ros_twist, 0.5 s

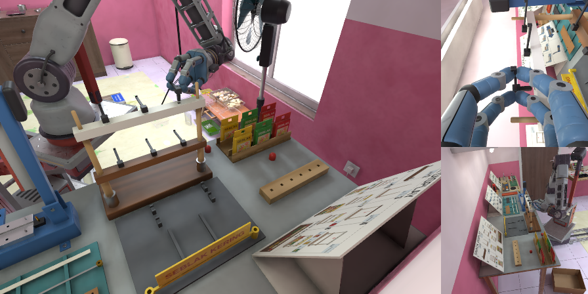R 665 40 315, -10 -100 0, 0 0 -100, 0, tips 18 -6 147, 18 9 147, -18 7 146, -18 -5 146. Base. Camera 946 -460 572, -24 73 -64, 95 32 1

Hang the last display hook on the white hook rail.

twist: {linear: {x: -0.003, y: 0.001, z: -0.017}, angular: {x: 0.04, y: -0.04, z: -0.03}}
gripper: {position: 0.000}
thumb: {thumb_x: 0.000, thumb_y: 0.000, thumb_z: 0.000}
index: {index_x: 0.000, index_y: 0.000, index_z: 0.000}
middle: {middle_x: 0.000, middle_y: 0.000, middle_z: 0.000}
ring: {ring_x: 0.000, ring_y: 0.000, ring_z: 0.000}
cmd_vel: {linear: {x: 0.000, y: 0.000}, angular: {z: 0.000}}
